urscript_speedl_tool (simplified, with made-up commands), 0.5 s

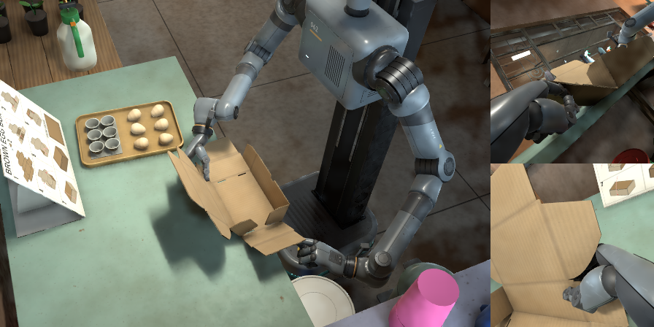R -70 1244 986, 47 45 -76, -88 21 -42, 0, tips 18 41 123, 24 55 124, 6 51 124, -13 47 120. L 205 1299 756, -75 63 18, 61 78 -15, 0, tips 36 -77 95, 30 -110 120, 6 -40 65, -13 -38 60. Base. Camera 2080, 3 76 64, 100 -4 0

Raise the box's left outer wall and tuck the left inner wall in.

right: speedl(in_tool([-0.003, -0.032, 0.000, -0.22, -0.01, -0.44]), a=5)
right: rq_move(255)
right: set_thumb([0.000, 0.000, 0.000])
right: set_index([0.000, 0.000, 0.000])
right: set_middle([0.000, 0.000, 0.000])
right: set_ring([0.000, 0.000, 0.000])
left: speedl(in_tool([0.000, 0.000, 0.000, 0.00, 0.00, 0.00]), a=5)
left: rq_move(255)
left: set_thumb([0.000, 0.000, 0.000])
left: set_index([0.000, 0.000, 0.000])
left: set_middle([0.000, 0.000, 0.000])
left: set_ring([0.000, 0.000, 0.000])
set_base([0.000, 0.000, 0.000])
